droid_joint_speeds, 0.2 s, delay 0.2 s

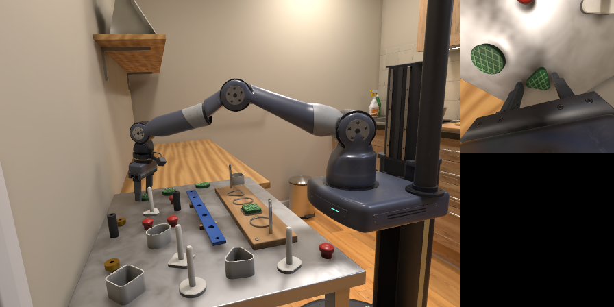R joints 23 76 27 -1 71 7, 698 -275 18, 10 -6 -99, 50 87 0, 60. Torso joints 529. Base. Camera 644 725 342, -26 -95 -20, -96 27 -6

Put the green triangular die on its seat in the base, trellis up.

[0.00, 0.01, -0.03, 0.00, 0.02, 0.00, 0.94, 0.000, 0.000, 0.000, 0.00]
